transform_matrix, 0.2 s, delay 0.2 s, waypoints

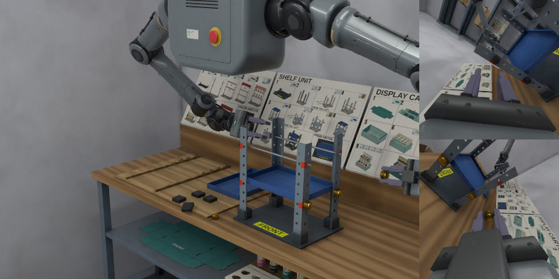R 293 -330 215, 4 98 -19, 35 17 92, 24. L 275 137 251, 12 -99 0, -38 -5 -92, 37. Base. Camera -996 -1154 754, 60 75 -28, 78 -63 -1
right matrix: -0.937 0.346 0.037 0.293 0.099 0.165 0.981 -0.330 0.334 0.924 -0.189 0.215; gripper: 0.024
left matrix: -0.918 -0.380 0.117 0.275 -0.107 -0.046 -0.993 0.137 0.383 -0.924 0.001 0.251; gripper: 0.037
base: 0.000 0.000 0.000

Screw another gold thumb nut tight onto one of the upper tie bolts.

right matrix: -0.998 -0.053 -0.030 0.266 -0.030 -0.005 1.000 -0.244 -0.054 0.999 0.003 0.247; gripper: 0.000
left matrix: -0.901 -0.433 0.038 0.253 -0.033 -0.020 -0.999 0.111 0.433 -0.901 0.004 0.248
